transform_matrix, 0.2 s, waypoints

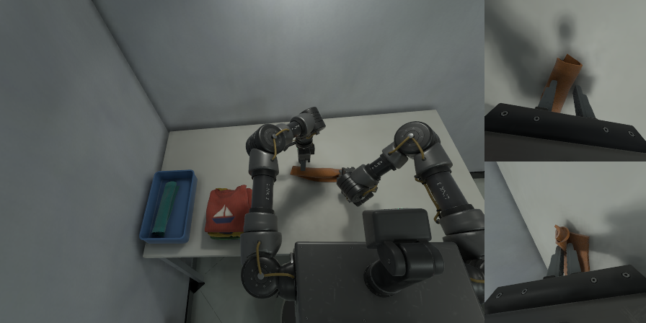R 544 -59 30, 78 7 -63, -63 0 -78, 8. L 582 107 53, -18 0 -98, 98 0 -18, 32. Base. Camera -62 203 1074, 55 14 -83, 5 -99 -14
right matrix: 0.055 -0.629 0.775 0.544 -0.998 -0.004 0.068 -0.059 -0.040 -0.777 -0.628 0.030; gripper: 0.008
left matrix: 0.000 0.984 -0.176 0.582 1.000 0.001 0.005 0.107 0.005 -0.176 -0.984 0.053; gripper: 0.032
base: 0.000 0.000 0.000

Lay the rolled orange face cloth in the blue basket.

right matrix: 0.055 -0.628 0.776 0.545 -0.998 -0.004 0.068 -0.059 -0.040 -0.778 -0.627 0.029; gripper: 0.004
left matrix: 0.000 0.979 -0.203 0.587 1.000 0.000 0.000 0.107 0.000 -0.203 -0.979 0.036; gripper: 0.035
